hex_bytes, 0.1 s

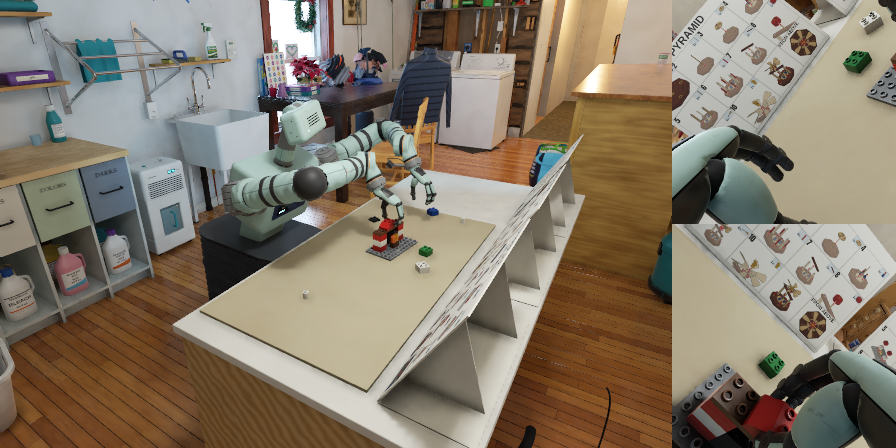R 167 565 1255, 1 100 1, 76 0 -65, 25, tips 13 19 104, 20 57 105, 5 57 104. L 291 558 1423, 0 100 0, -70 0 71, 48, tips 13 -9 104, 20 -69 105, 5 -70 105. Base. Camera 1459, -1 41 91, 100 2 0

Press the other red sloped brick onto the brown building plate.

7FD8027F8800800800D777F477F81A7FE84F80D80284280F800800800800800800682800800800800800800800800800800800800
